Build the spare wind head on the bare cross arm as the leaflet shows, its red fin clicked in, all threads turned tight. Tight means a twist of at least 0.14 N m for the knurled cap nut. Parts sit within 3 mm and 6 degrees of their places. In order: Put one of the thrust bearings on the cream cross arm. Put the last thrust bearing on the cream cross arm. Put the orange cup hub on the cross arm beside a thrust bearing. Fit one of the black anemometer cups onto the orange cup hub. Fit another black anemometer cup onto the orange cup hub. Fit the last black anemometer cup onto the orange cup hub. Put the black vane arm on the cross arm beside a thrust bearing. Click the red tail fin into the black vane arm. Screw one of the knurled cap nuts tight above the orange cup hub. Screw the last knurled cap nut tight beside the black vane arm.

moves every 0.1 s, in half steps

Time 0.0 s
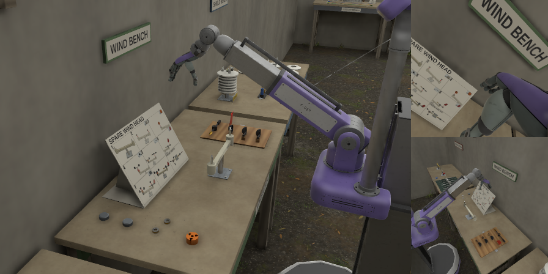C525 R477627664500600500408500538093t515490622i521603619m504605623r487605619l472601598e525589650

R502498500
R502498500
hold
R504500501e502498498
Re502498498
Re502498500
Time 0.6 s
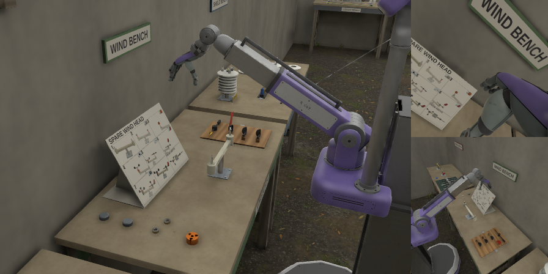C525 R478627664500600500408500538093t515490622i521603619m504605623r487605619l472601598e526588649

Re502498500
Re502496500
Re502494498
Re502496498
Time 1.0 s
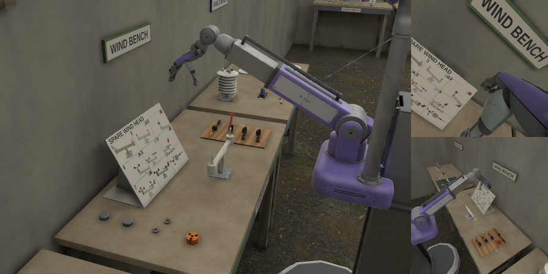C525 R478627664500600500408500538093t515490622i521603619m504605623r487605619l472601598e526588649

Re502496500
R502498500e500496498
R502496502e500494500
hold
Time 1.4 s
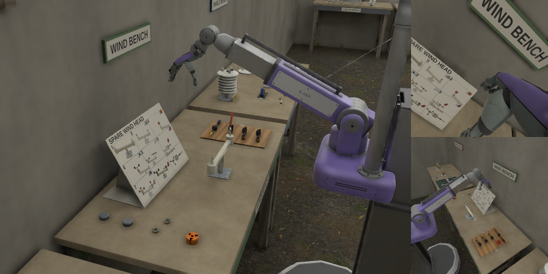C525 R477627664500600500408500538093t515490622i521603619m504605623r487605619l472601598e526587649

hold
hold
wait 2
Rm500499500
Ri498500500m500485501r500493502l500498501
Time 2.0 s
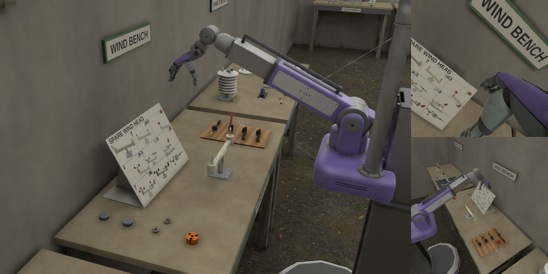C525 R477627664500600500408500538093t515490622i521603619m504604623r487605619l472601598e527587649

Ri496500500m500461494r500464501l501481507
Ri495500500m501442477r501441485l504457503
Rm502447465r503437465l509439482
Rm502468470r505459461l509450468
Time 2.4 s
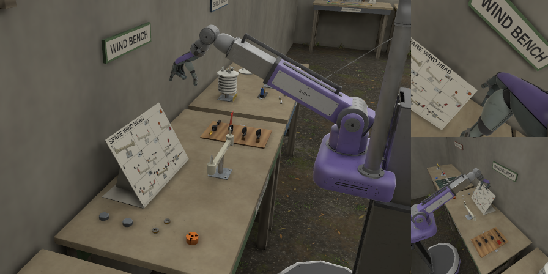C525 R477627664500600500408500538068t515490622i516603619m505543599r490541600l477549597e527587649

Ri499500500r503483470
Rm501497493r501497490l503492483
Rr500499497l502498494
Rr500499497 B498502500
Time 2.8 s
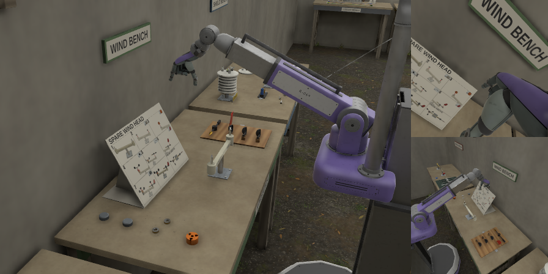C525 R477627664500600500408500538065t515490622i516603619m506537587r491532582l482533572e527587649

Rr500499496l501499498 B492508500
Rr500499498 B484517500
Rr500500498 B476525500
B470532500
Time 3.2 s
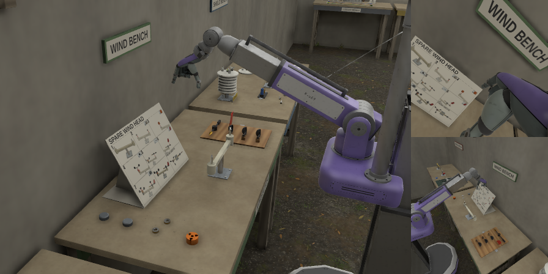C525 R482627653500600500408500538065t515490622i516603619m506537587r491531579l482532571e530586641

B465536500
B462540500
B460542500
B459543500
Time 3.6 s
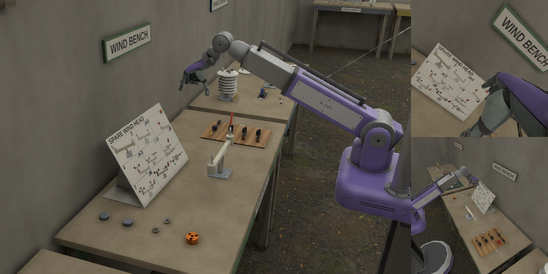C525 R490627630500600500408500538065t515490622i516603619m506537587r491532579l482532570e538586619

B460542500
B463538501
B467534501
B473528500
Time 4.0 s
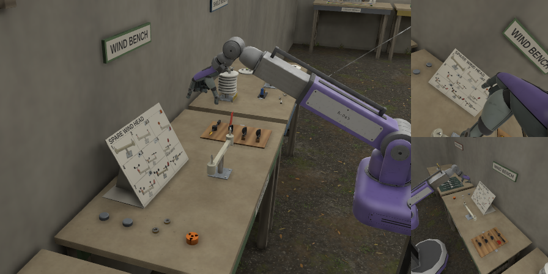C525 R499627609500600500407500538065t515490622i516603619m506537587r491532579l482532570e547587597

B480521500
B489512500
hold
R499500504
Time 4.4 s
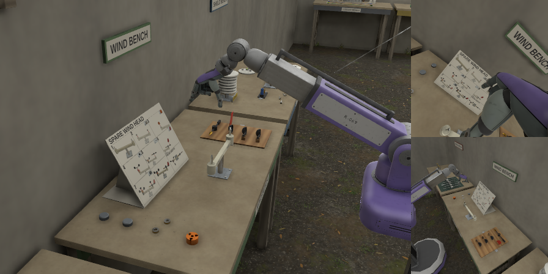C525 R501627604500600500408500538065t515490622i516603619m506537587r491532579l482532570e550587590

hold
hold
hold
hold
hold
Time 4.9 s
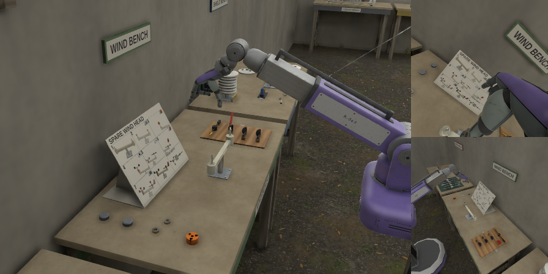C525 R501627604500600500408500538065t515490622i516603619m506537587r491532579l482532570e550586589

R499508496t500503500i500498501
R494522489t500506500i500495502
R488540479t500509500i499492502
R483556472t500510500i499490503
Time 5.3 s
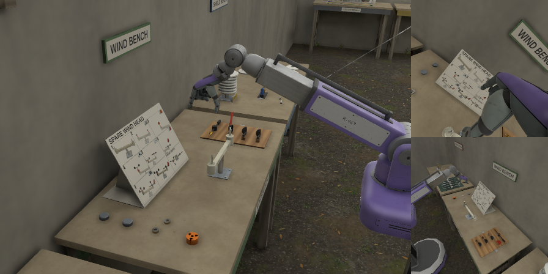C525 R499632601500600500407500538055t515497622i515597620m506537587r491532579l482532570e548590588

R476572463t500510498i499490500
R472586456t500511491i500491496
R470592454t500511487i500491490
R468592453t500509487i501491486
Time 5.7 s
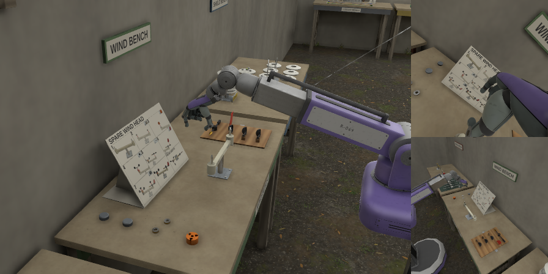C525 R492650592501600500408500538035t515511612i515585615m506537587r491532579l482532570e544604580

R470592454t501509491i501490488
R470592452t502509494i502490492
R470592452t501505498i501497497
R468592451t500504498i500498499
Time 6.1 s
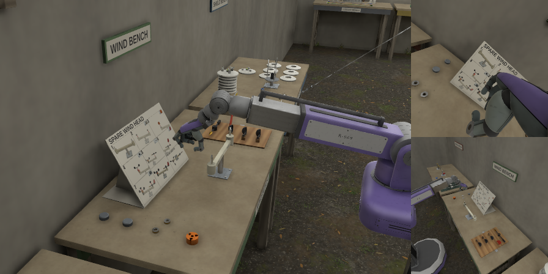C525 R486669582501600500408500538021t517520605i517576605m506537587r491532579l482532570e538620572

R468590451
R468590451t500506499i501493498m500499499r500499498l500500499
R469590449t500501500i500498500m500499500r500500499l500501500
R469590449t500503499i500497499
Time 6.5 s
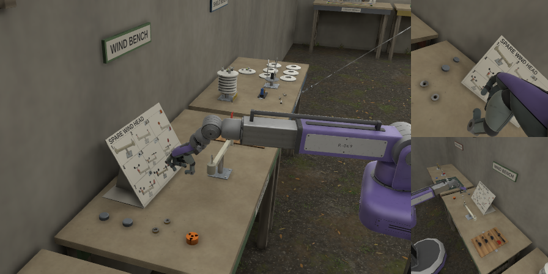C525 R479688572501600500408500538015t517524605i517572605m507536586r491531578l482532570e532636564

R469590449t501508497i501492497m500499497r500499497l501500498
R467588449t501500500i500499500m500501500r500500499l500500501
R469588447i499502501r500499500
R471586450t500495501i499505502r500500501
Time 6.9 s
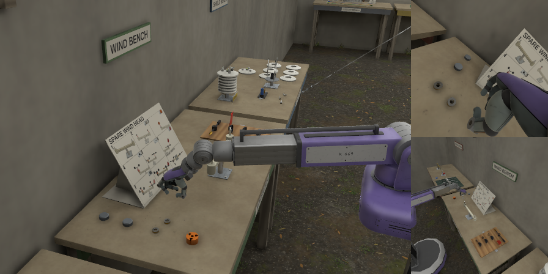C525 R472706562501600500408500538014t518525604i517571605m507536586r491531578l482532570e525651555

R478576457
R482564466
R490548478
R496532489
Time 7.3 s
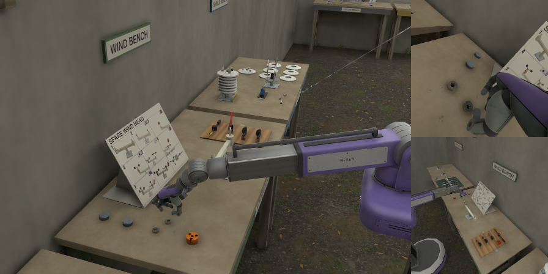C525 R468719555500600500408500538016t517523604i517572605m507537586r491531578l481532570e521663549

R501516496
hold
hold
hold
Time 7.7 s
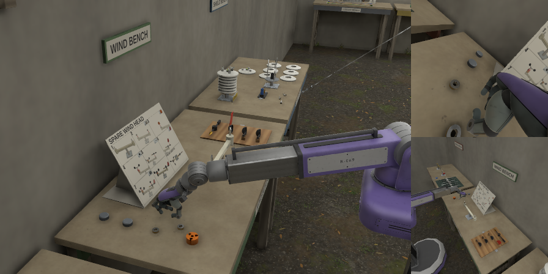C525 R468720555500600500408500538016t517523604i517572605m507537586r491531578l481532570e520665548

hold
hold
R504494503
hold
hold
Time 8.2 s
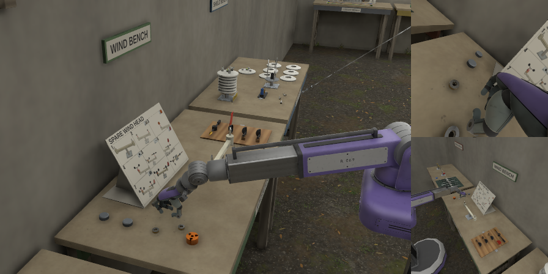C525 R469720555500600500408500538016t517523604i517572605m507537586r491531578l481532570e521665549

hold
R509496498500496500500
R516496491500488500500
R530492481500480502500
R541492475500476502500
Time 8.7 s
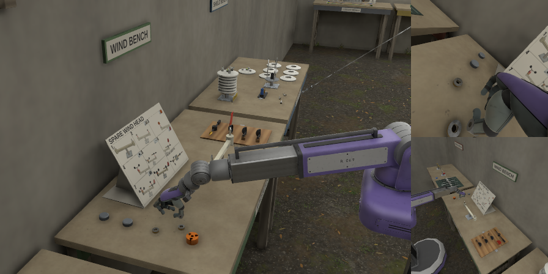C525 R471719553500600500405500531016t517523604i517572605m507537586r491531578l481532570e524665549

R550494471500474500500
R550498473500476500500
R541504479498482500500
R527506487498488500500
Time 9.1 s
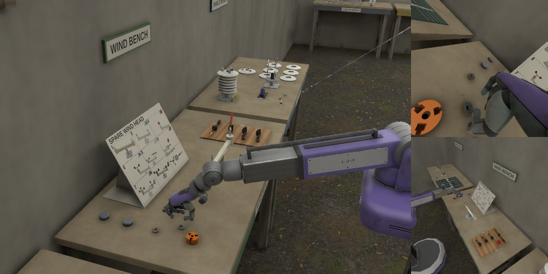C525 R480719548500600500401499516016t517523604i517572605m507537586r491531578l481532570e533665548

R513504494
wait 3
R502498500
hold
R502500500
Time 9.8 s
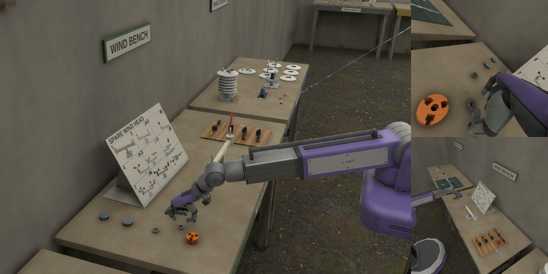C525 R482720547500600500401500513016t517523604i517572605m507537586r491531578l481532570e535665548

R502500500
hold
hold
R504510501500498500500
R506522499
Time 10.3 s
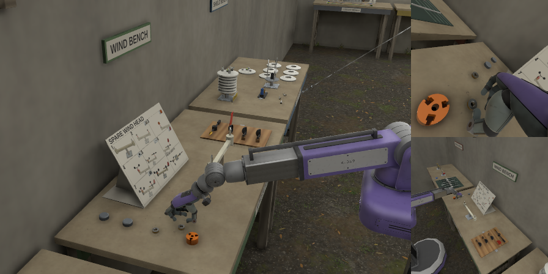C525 R482721547500600500401500513016t517523604i517572605m507537586r491531578l481532570e535666548

R504530501
R502530500
R502524500
R504518501
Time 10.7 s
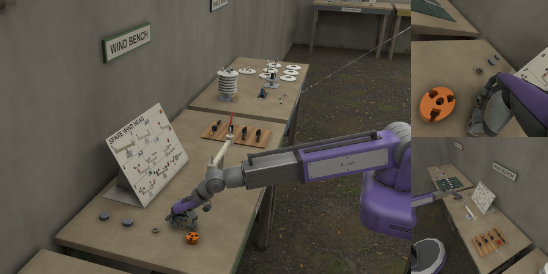C525 R482727547500600500401500513016t517523604i517572605m507537586r491531578l481532570e535671548

hold
hold
Ri500500502
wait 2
Rt500503500i500498501
Rt500505500i500496501
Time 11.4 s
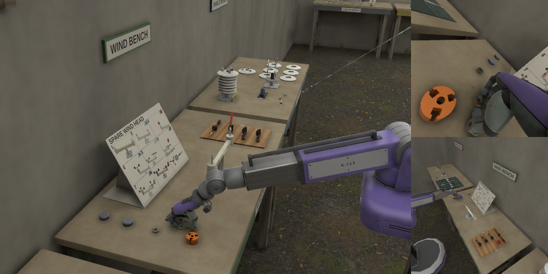C525 R482727547499600500401499513015t517524604i517572604m507537586r491531578l481532570e535672548

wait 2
Rt500502500i500496501
hold
Rt500502500
Ri500496501
Rt500502500
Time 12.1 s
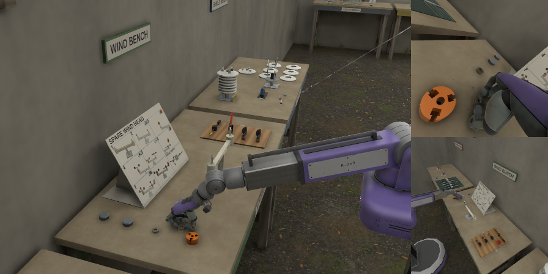C525 R482727547499600500401499513007t517530604i518568604m507537586r491531578l481532570e535672548

Rt500502500
Ri500496501
Rt500502500
Rt501498500i500501501
Rt500500499i500499500m500499499r500500498l501500499
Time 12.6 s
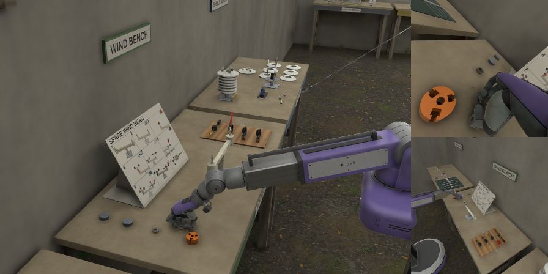C525 R482727547499600500401499513006t517531604i518567604m507537586r491531578l481532570e535671548

Rt501503498i501496499m500498496r500499496l502499496
Rt501504498i501495499
Rt501505498i501494499m500498496r500499496l502499496
Rm500498496r500499496l502499496
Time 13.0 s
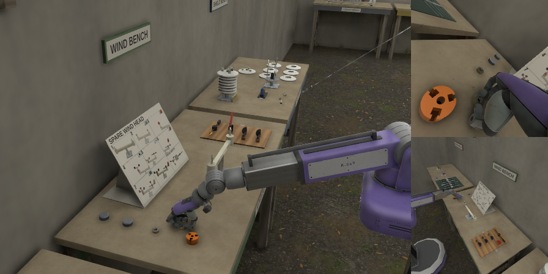C525 R482728547499600500401499513004t518532603i518565603m507535583r492530575l483531566e535672548

Rm500498496r500499496l501499496
Rm500499496r500499496l501499496
Rm500499496r500499496l501500496
Rm500499496r500499496
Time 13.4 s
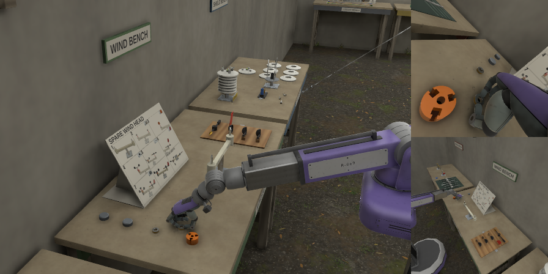C525 R482728547499600500401499513002t518532603i518565603m507533577r492529570l484530560e535672548

R502502500m500499496r500499496l500500498
R502500500m500499496r500499496l500500498
hold
Rt500506498m500500497r500500496l500501499
hold
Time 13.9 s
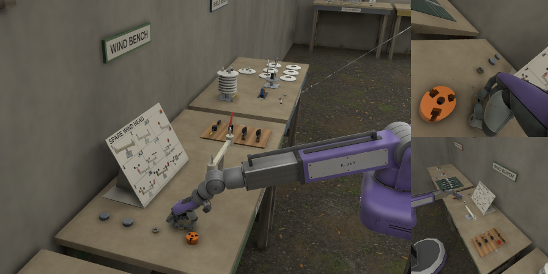C525 R482727547500600500401500513002t518532603i518565604m507532572r492528566l483530557e535671548

hold
Ri501495499m500501498r500501498
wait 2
R502496500
R502492500
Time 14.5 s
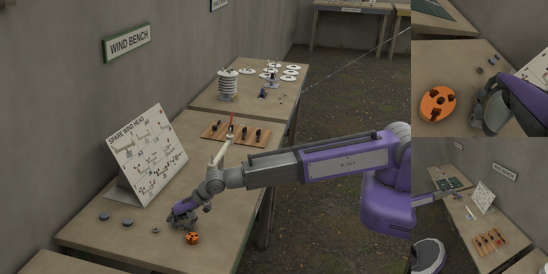C525 R482727547500600500401500513002t518532604i518565604m507533570r492529565l483531557e535671548

R502486500
R504482503
R504486503
hold
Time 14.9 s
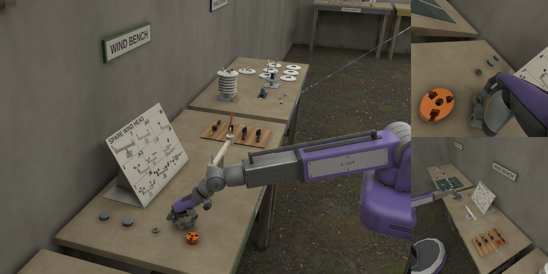C525 R482725547500600500401500513002t518532604i518565604m507533570r492529565l483531557e535669548

hold
hold
R500486508
R500474520
R500462543
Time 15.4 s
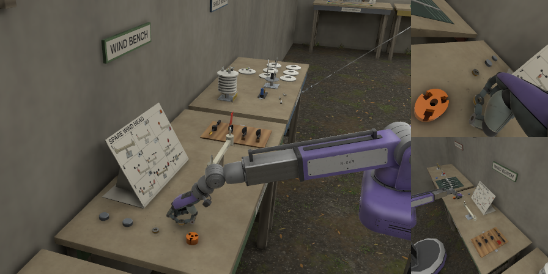C525 R482722549500600500401500513002t518532604i518565604m507533570r492529565l483531557e535667549

R500458567
R501456590
R501454604
R503452613
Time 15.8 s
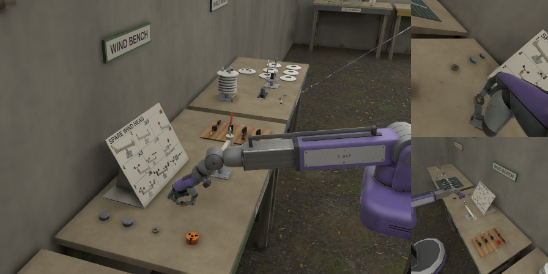C525 R482713567500600500401500512002t518532604i518565604m507533570r492529565l483531557e535660562

R505454615
R509454614
R511454614
R515452615
